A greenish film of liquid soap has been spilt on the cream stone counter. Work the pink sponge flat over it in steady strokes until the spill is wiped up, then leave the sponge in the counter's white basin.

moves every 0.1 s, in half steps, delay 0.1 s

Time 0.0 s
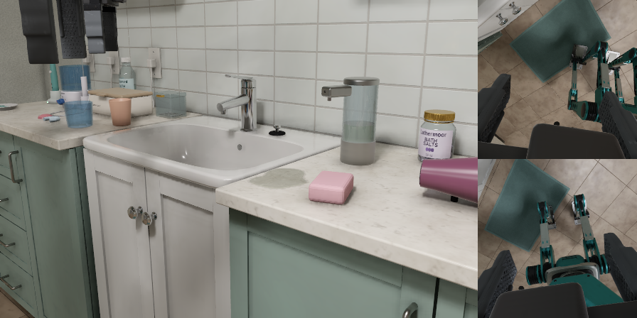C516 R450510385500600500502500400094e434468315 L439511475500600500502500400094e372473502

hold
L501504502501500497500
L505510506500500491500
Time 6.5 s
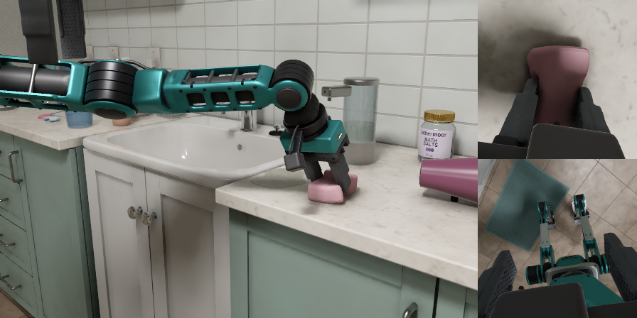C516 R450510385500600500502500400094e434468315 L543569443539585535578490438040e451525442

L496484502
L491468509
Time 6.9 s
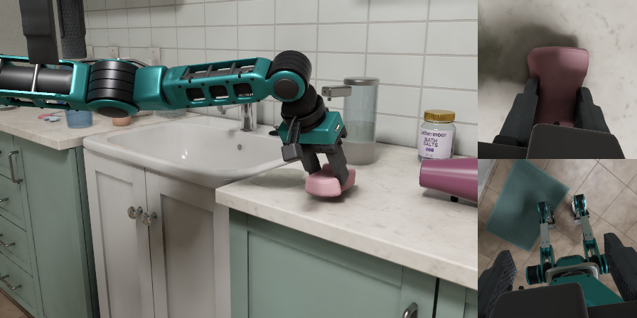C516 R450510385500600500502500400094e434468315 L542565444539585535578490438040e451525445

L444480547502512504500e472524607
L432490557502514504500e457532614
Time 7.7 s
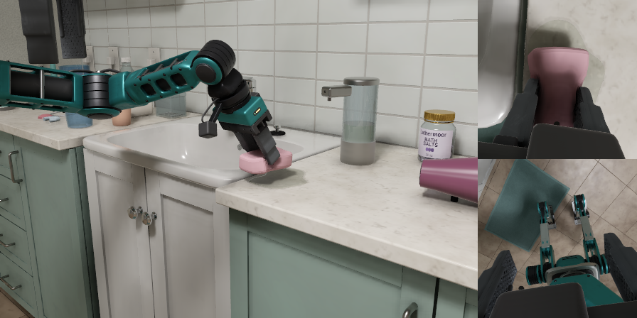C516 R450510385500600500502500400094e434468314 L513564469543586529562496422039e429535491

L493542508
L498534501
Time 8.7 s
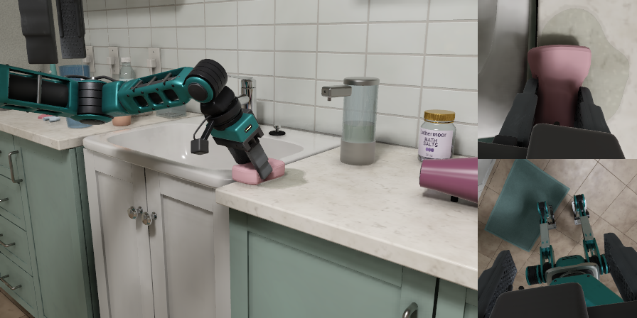C516 R450510385500600500502500400094e434468314 L512570470543585529561495421040e427538492

L512508488
L520508480
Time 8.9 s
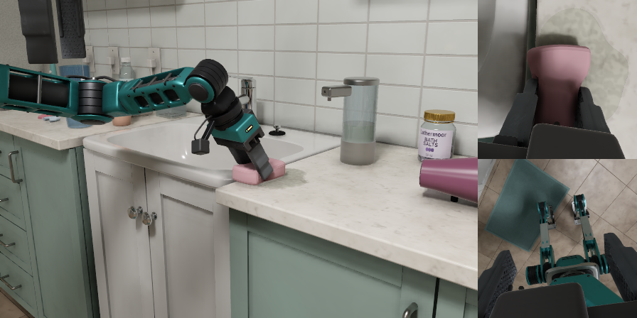C516 R450510385500600500502500400094e434468314 L513571469543585529561496421040e427538492

L526506475
L529506472
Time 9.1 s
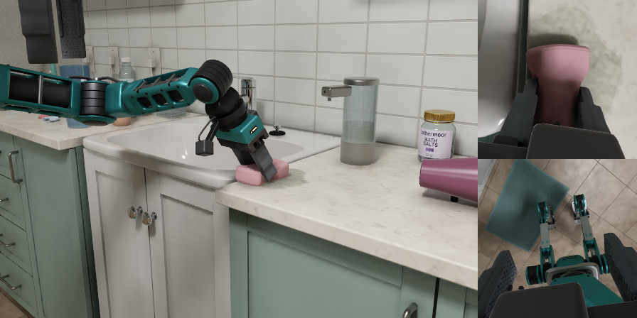C516 R450510385500600500502500400094e434468314 L515571467543586529562496421040e429538490

L531506471
L531506471
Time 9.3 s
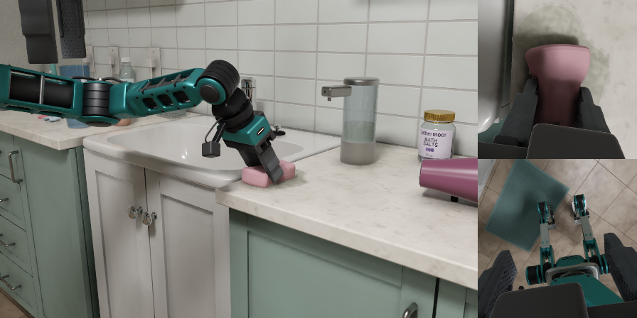C516 R450510385500600500502500400094e434468314 L518571464543586529562496421040e432538487

L531506471
L529506472
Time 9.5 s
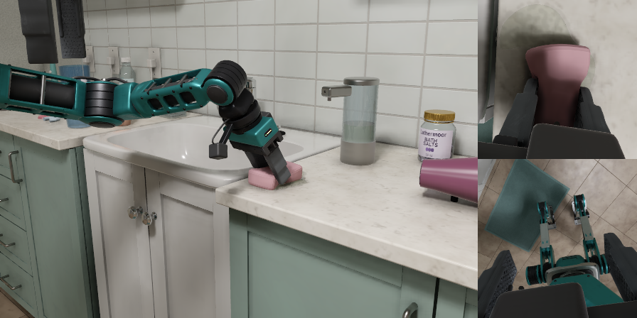C516 R450510385500600500502500400094e434468314 L522571461543586529562496421040e436537481

L527502472
L524482476
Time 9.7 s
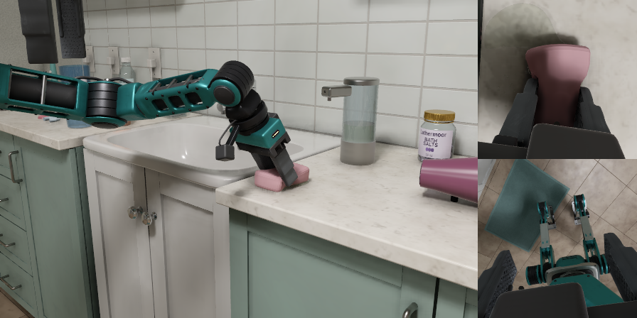C516 R450510385500600500502500400094e434468314 L524571459543586529562496421040e437537480

L521464479
L527470472
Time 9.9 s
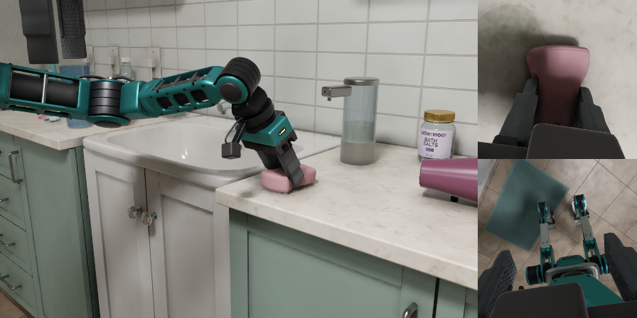C516 R450510385500600500502500400094e434468314 L526568456542586529561496421040e439536476

L534492465e527480457
L529522472
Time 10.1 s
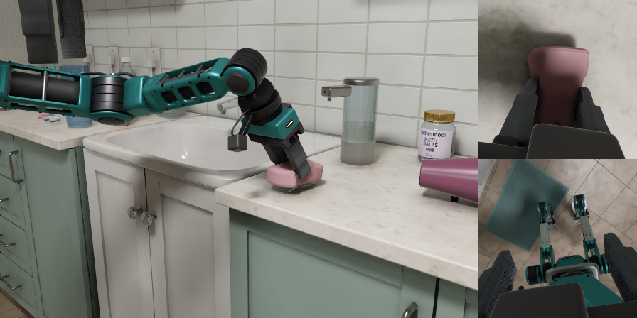C516 R450510385500600500502500400094e434468314 L529566453542586529561496421040e442534473

L513540490
L502530499
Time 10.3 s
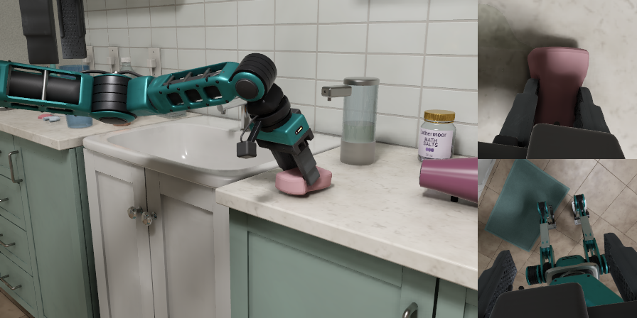C516 R450510385500600500502500400094e434468315 L532570451543586529562496421040e444534468

L496514502
L494512507
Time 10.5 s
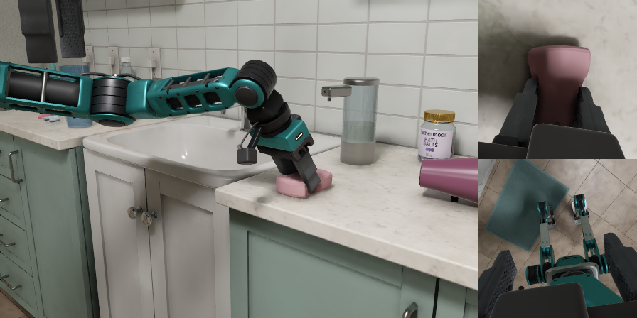C516 R450510385500600500502500400094e434468315 L532570450543585529561496421040e444534468

L492510510
L487508515
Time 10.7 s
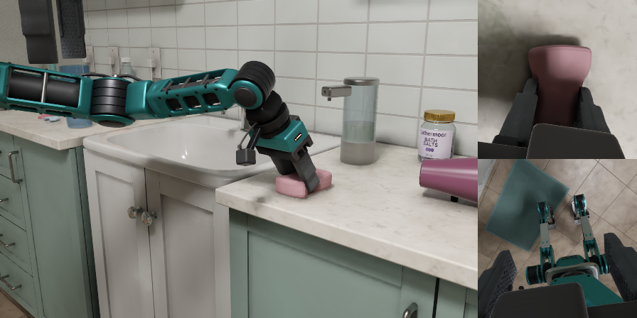C516 R450510385500600500502500400094e434468314 L531570451544585529561495421040e443535469

L481508517
L478508523
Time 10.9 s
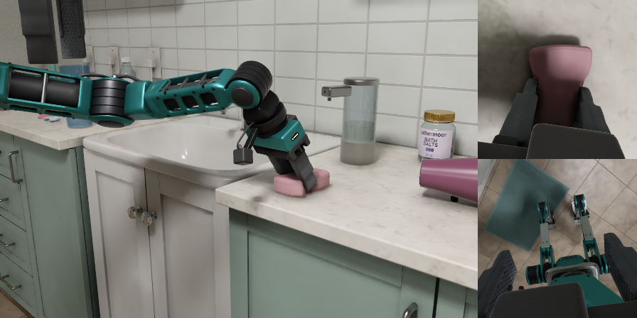C516 R450510385500600500502500400094e434468314 L530570452544585528561495421040e442535472

L475508527
L470510531
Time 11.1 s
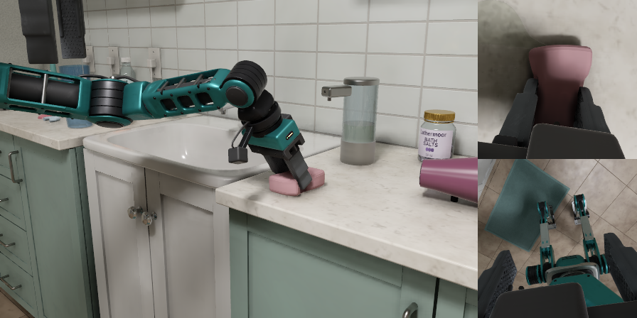C516 R450510385500600500502500400094e434468314 L528570454544585528561495421040e441536473

L467510533
L466508535
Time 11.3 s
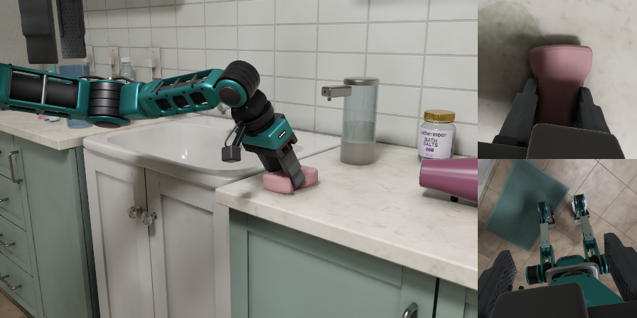C516 R450510385500600500502500400094e434468314 L525570457544585528561495421040e439536477

L466508535
L467508535
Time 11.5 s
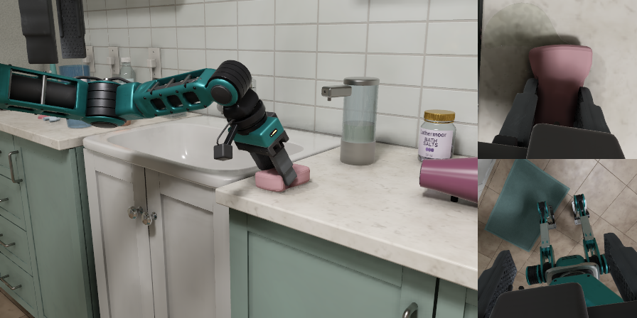C516 R450510385500600500502500400094e434468314 L521570461544585528561495421040e435537483

L467508533
L465508534
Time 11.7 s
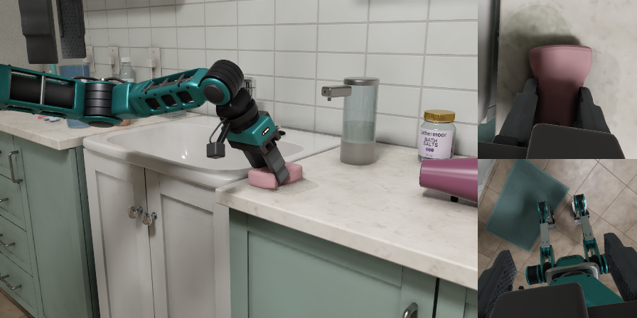C516 R450510385500600500502500400094e434468314 L518570464544585528561495421040e432538486

L467504535
L486486537
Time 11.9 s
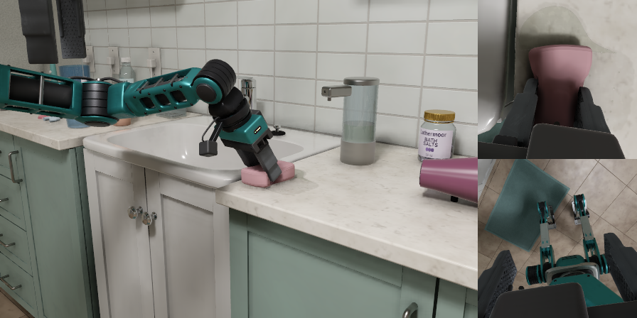C516 R450510385500600500502500400094e434468314 L515570467544585528561495421040e430538488

L508468542
L535474557e509474500
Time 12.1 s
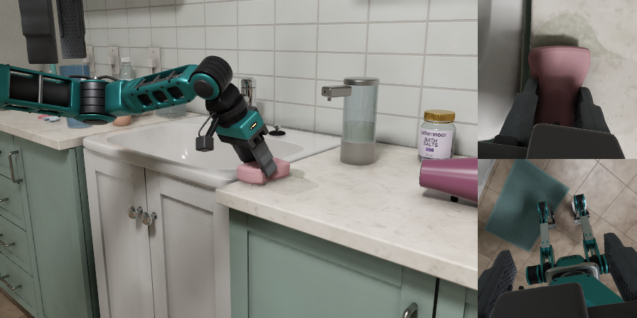C516 R450510385500600500502500400094e434468314 L515567472543586529561496421040e429536491

L549496565
L538522546
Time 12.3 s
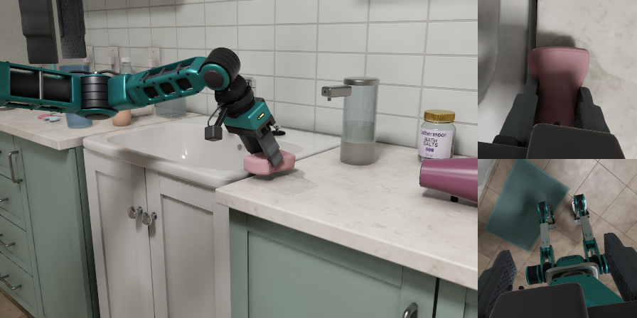C516 R450510385500600500502500400094e434468314 L519566477543586529562496421040e429535491

L517536519
L507528501
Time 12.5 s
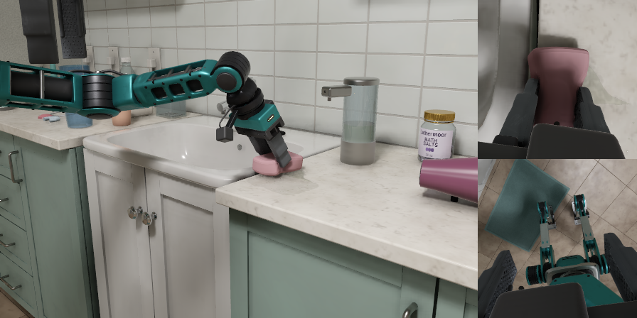C516 R450510385500600500502500400094e434468314 L523569481542586529561496421040e431534489

L505514498
L510512493
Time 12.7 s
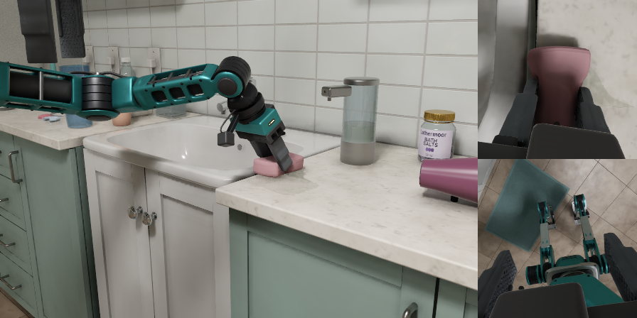C516 R450510385500600500502500400094e434468315 L523570481543586529561496421040e431535489

L512510488
L518508481
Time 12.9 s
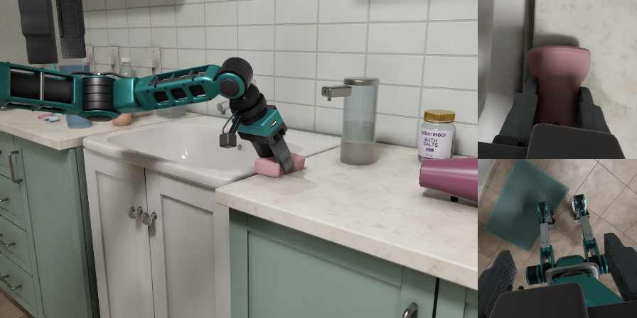C516 R450510385500600500502500400094e434468315 L524571480543586529562496421040e432535488

L524506476
L527506472
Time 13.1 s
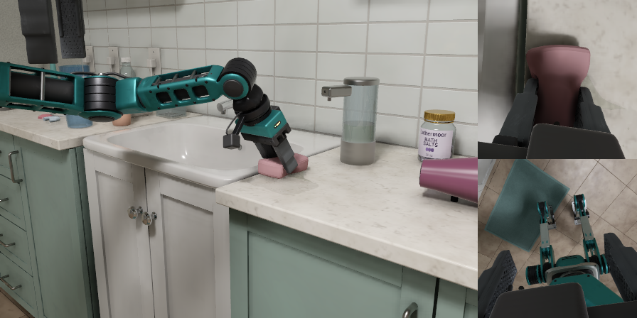C516 R450510385500600500502500400094e434468315 L527571478543586529562496421040e434535484

L529506472
L528506470
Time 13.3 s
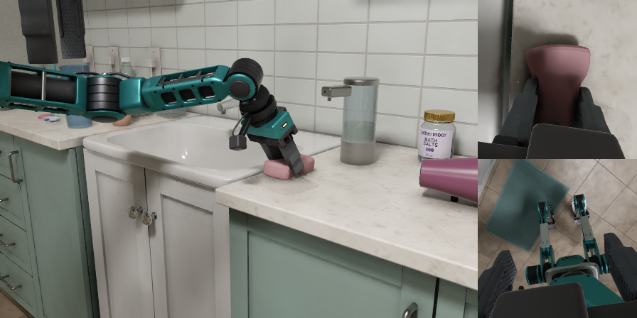C516 R450510385500600500502500400094e434468314 L530571475543586529562496421040e437534481

L528506470
L528506470
